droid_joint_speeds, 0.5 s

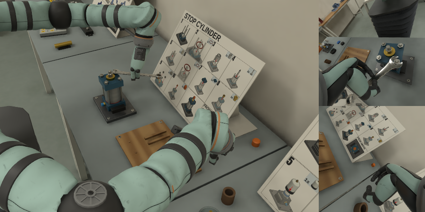R joints 63 77 -62 90 94 -49 24, 584 -344 108, 0 0 -100, 94 34 0, 6, tips 15 26 91, 15 53 92, 6 36 62. L joints 82 26 -57 57 133 -121 -31, 543 80 120, 4 36 -93, 52 79 33, 4, tips 14 -26 91, 16 -46 91, 5 -38 53. Torso joints 235. Camera 221 -711 687, 36 68 -64, 88 -47 0

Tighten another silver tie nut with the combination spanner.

[0.00, -0.01, 0.00, -0.01, 0.00, 0.00, 0.00, 0.92, 0.000, 0.000, 0.000, 0.000, 0.000, 0.000, 0.000, 0.000, 0.000, -0.01, 0.02, 0.01, -0.03, -0.02, 0.06, 0.06, 1.00, 0.000, 0.000, 0.000, 0.000, 0.000, 0.000, 0.000, 0.000, 0.000, 0.000]
